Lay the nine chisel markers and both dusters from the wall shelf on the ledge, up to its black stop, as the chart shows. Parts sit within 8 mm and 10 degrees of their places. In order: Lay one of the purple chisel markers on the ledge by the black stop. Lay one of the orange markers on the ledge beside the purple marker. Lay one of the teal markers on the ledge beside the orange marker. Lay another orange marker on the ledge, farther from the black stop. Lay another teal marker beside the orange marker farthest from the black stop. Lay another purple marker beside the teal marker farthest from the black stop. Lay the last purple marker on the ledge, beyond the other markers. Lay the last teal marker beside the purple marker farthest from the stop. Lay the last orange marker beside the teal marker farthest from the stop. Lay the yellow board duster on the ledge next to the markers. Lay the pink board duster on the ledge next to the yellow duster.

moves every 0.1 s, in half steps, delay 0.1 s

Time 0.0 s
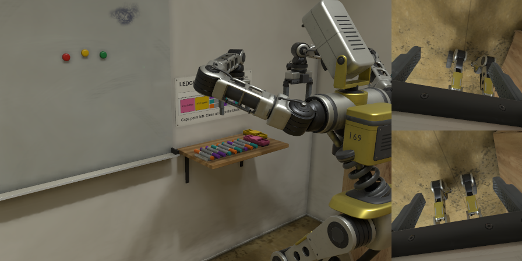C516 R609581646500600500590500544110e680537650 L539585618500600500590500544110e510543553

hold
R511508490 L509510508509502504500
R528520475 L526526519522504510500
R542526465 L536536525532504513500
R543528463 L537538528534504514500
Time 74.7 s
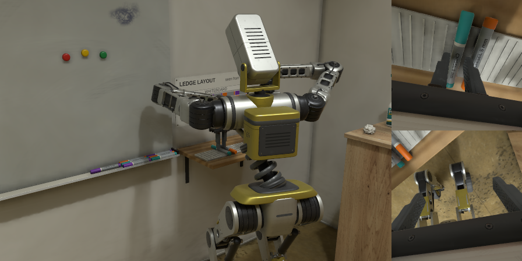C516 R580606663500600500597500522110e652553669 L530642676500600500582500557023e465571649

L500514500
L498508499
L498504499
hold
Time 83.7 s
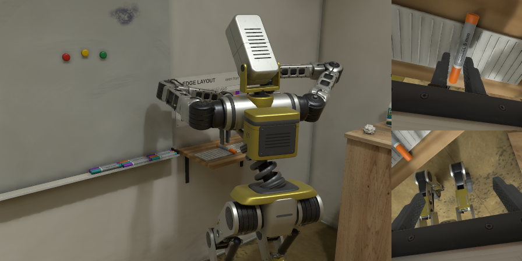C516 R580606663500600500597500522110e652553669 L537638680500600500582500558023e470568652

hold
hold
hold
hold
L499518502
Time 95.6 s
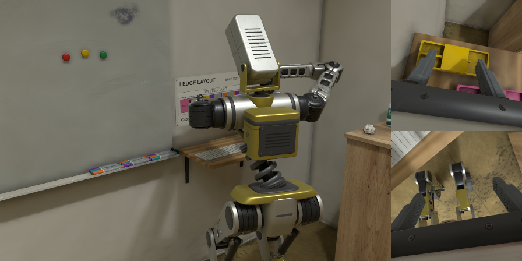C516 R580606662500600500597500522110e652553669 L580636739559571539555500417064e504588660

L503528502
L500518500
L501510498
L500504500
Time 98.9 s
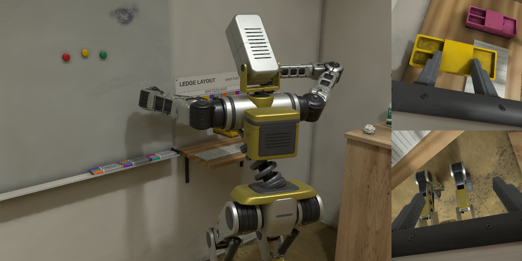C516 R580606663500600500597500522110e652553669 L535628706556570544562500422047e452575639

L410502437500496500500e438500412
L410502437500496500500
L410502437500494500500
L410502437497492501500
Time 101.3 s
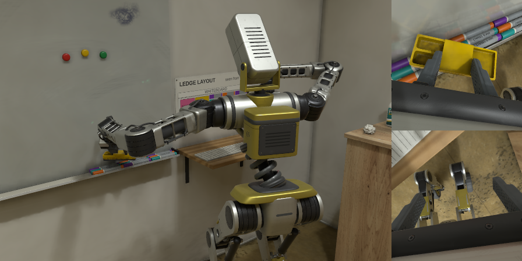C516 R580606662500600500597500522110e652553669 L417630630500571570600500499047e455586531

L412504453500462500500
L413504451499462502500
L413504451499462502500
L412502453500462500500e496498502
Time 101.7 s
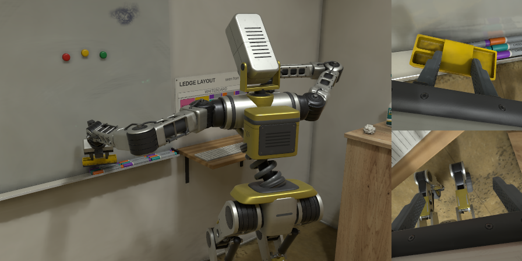C516 R580606663500600500597500522110e652553669 L397631619481571568596500528047e457585529

L412502453500462500500
L417504456500464500500
L429504462499470502500
L457502477499482502500
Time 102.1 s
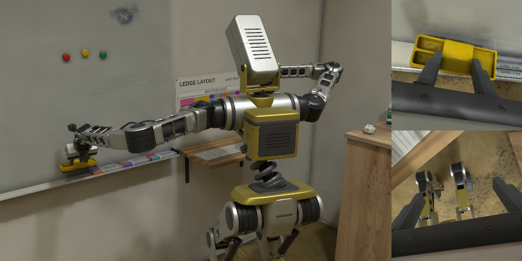C516 R580606662500600500597500522110e652553669 L379632609463571560585500552047e455584531

hold
L500500500502498501500
L502500501
hold
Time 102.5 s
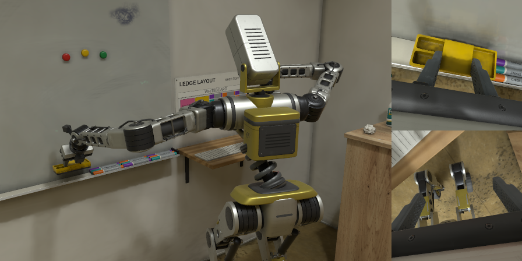C516 R580606663500600500597500522110e652553669 L376632607459571558582500557047e454583532

L500502500
L497516505
L494532510
L494536513
L496534509
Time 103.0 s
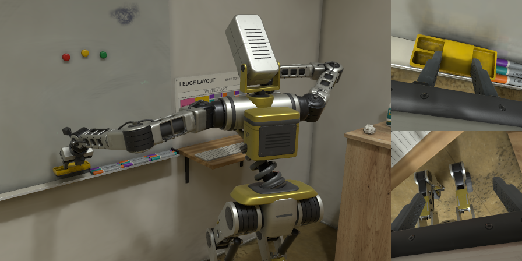C516 R580606662500600500597500522110e652553669 L375636608460571558582500557047e453584533

L498528506
L501522503
L505516503
L507510504
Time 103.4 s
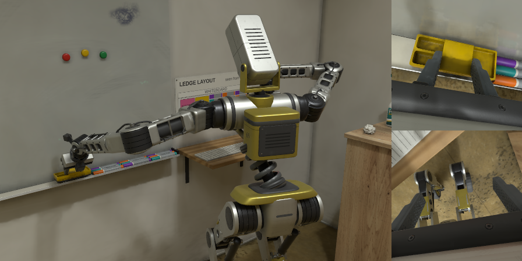C516 R580606663500600500597500522110e652553669 L374642610460571558582500557047e451585534

L507506504
L503502502500500500517
hold
hold
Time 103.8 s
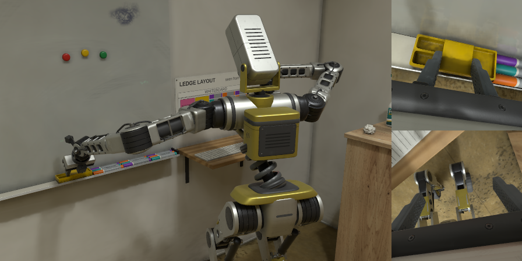C516 R580606663500600500597500522110e652553669 L375644610459571558582500557052e451585534

hold
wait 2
L511476486
L527454477498504499500
L554458497498518499500
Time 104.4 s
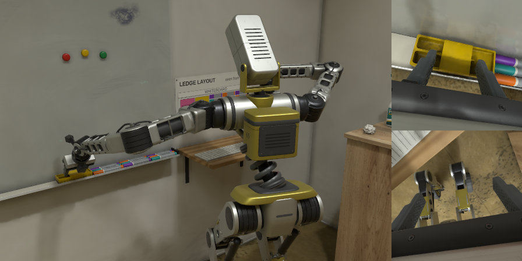C516 R580606663500600500597500522110e652553669 L376642610459570558582500557064e453585533

L578476526500530500500
L589486543501536498500
L591490547501538498500
L592492550500540500500e508516495
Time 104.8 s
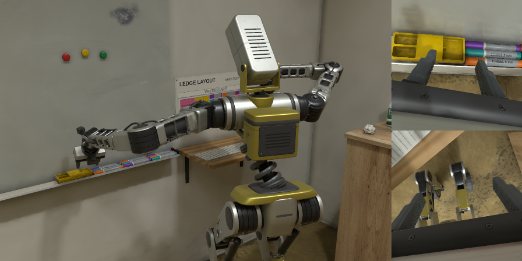C516 R580606662500600500597500522110e652553669 L391635613471571564591500541064e458584528

L595492549500540500500
L595492549501538498500
L592492550501538498500
L592492550500540500500
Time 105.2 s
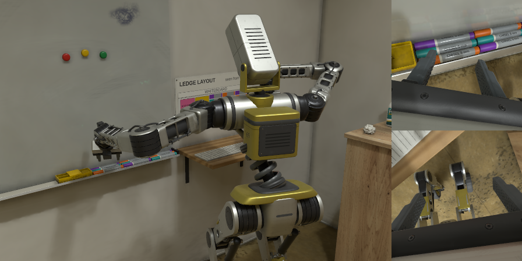C516 R580606663500600500597500522110e652553669 L412633624491571570599500513064e459586528

L593492548500540500500
L595492549500538500500
L598492551501538498500e472502525
L598492551501536498500e468502532
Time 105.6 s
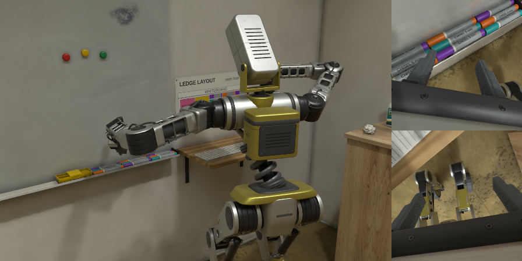C516 R580606662500600500597500522110e652553669 L432632634511571570599500484064e455585531

L598494551500534500500e462500540
L598494551500532500500e458494547
L598496551500530500500e455494555
L598496551500528500500
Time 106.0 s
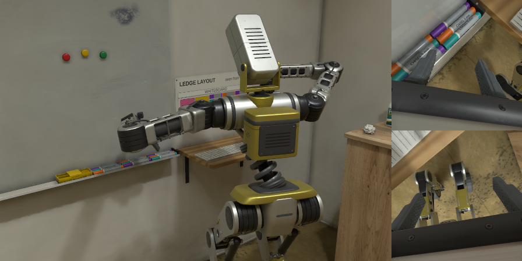C516 R580606663500600500597500522110e652553669 L453630646529571564591500459064e447585539

L597496553501526498500
L598498551501524498500
L599498549500522500500
L598498551500518500500
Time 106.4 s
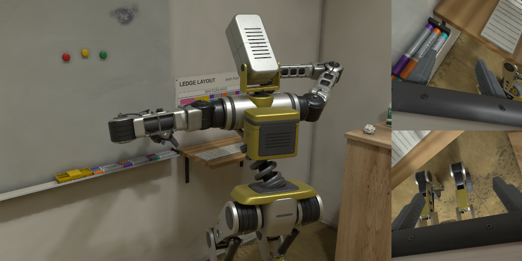C516 R580606663500600500597500522110e652553669 L475630657542571557581500441064e437582556

L598498551500516500500
L600500552500516500500
L598502551501514498500
Re500502500 L598502551501512498500e505486629
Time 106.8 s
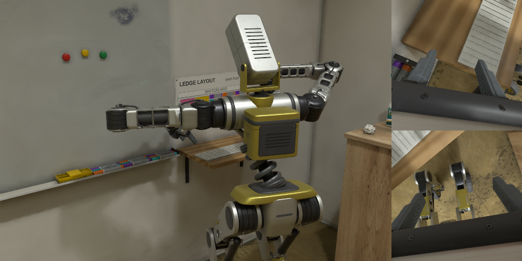C516 R580606662500600500597500522110e652553669 L496630669549571551572500431064e430580581

L598500551500510500500
L597500553500506500500
L597504553500504500500
L595506552500504500500
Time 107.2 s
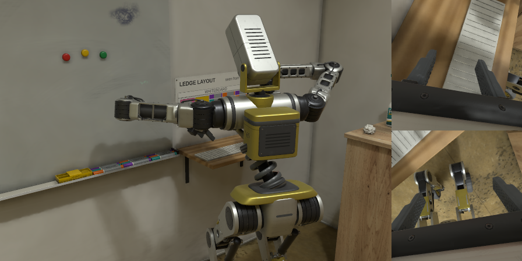C516 R580606663500600500597500522110e652553669 L518630680553571547567499426064e434578610

L598504551500504500500
L598504551503504499500e566506597
L597504553503504499500e575504591
L595504552500504500500e580506580
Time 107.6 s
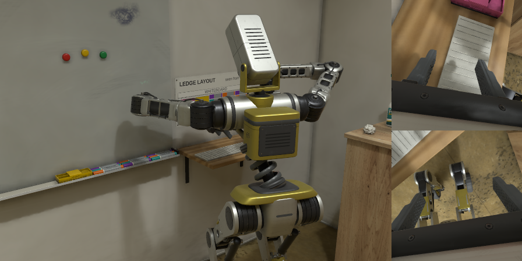C516 R580606663500600500597500522110e652553669 L539631691554571545564500423064e447579633

L595504552e585508571
L596504554500502500500e588506563
L594504553500504500500
L587504549
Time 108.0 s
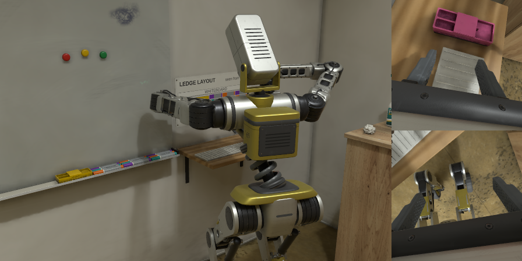C516 R580606662500600500597500522110e652553669 L561632702556571543562500421064e465580650

L574504540501502498500
L543502525
L511500512
L497500505502500501500
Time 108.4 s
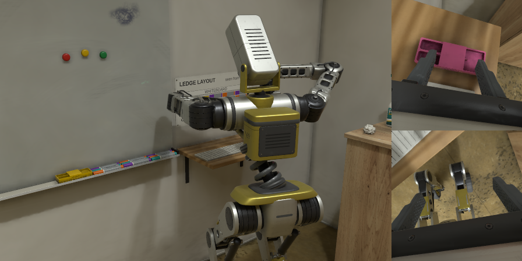C516 R580606663500600500597500522110e652553669 L577633710557571542560499420064e481582657

hold
L499504502
L502522508
L507540514
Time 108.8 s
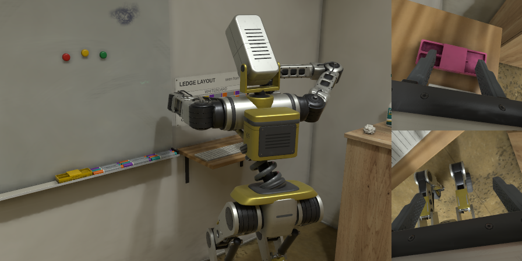C516 R580606663500600500597500522110e652553669 L577633711557571543560500420064e481582657

L507540512
L502528504e509512501
L500516500e504504500
L499510502e500500500
